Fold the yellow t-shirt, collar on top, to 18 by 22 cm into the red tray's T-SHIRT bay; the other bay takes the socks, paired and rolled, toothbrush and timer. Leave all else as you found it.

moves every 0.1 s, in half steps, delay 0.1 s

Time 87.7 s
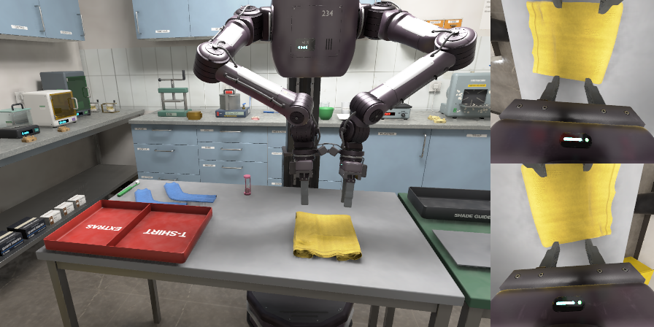C519 R543602459501597477481478404050e475498479 L573602454491597479517522596050e643493472

hold
hold
R501504507 L501504507
R503510513497500500500e507502499 L502510512
R504516517 L501514517497500500500
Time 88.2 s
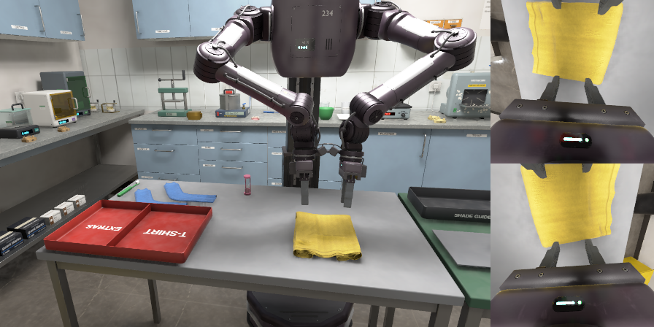C519 R543602460501597477481477404050e476499479 L573602455491597479517522596050e643494472

R505518522 L503516521
R504522526498500501500 L504520526
R505524527 L505524527498500501500
R505524527497500500500 L505526527
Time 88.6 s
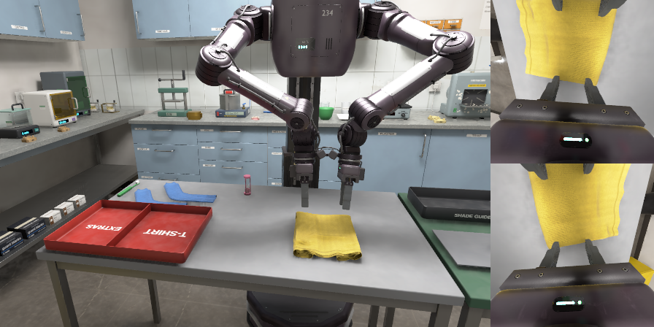C519 R544607464501597475481476405050e478502480 L573607459491597478517524596050e643497474

R505524527497500500497 L505524527497500500500
R506524526 L505524527e493510501
R506524526 L502522527498500501500
R504520523498498501500 L503518521
